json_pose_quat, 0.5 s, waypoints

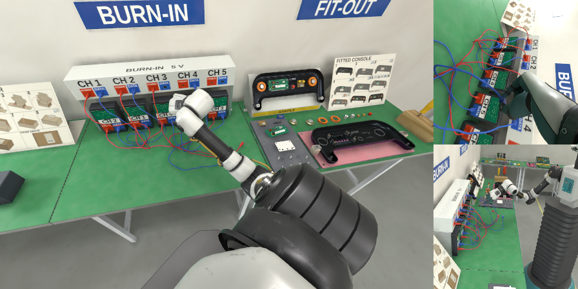R 533 -416 218, 38 -62 -69, 85 53 -1, 3, tips 15 34 124, 17 58 125, 7 45 63, -10 43 56, -22 42 51. Base. Head -49 49. Camera 54 -63 688, 42 -49 -76, -75 -66 2
{"arm": {"position": [0.533, -0.416, 0.218], "rotation": [0.341, 0.445, 0.805, -0.194], "gripper": 0.003, "thumb": [0.015, 0.034, 0.124], "index": [0.017, 0.058, 0.125], "middle": [0.007, 0.045, 0.063], "ring": [-0.010, 0.043, 0.056], "little": [-0.022, 0.042, 0.051]}, "base": [0.000, 0.000, 0.000], "head": [-0.851, 0.848]}

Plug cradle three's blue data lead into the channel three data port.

{"arm": {"position": [0.653, -0.423, 0.243], "rotation": [0.369, 0.299, 0.870, -0.129], "gripper": 0.000, "thumb": [0.017, 0.049, 0.118], "index": [0.019, 0.043, 0.119], "middle": [0.006, 0.045, 0.064], "little": [-0.021, 0.042, 0.051]}}
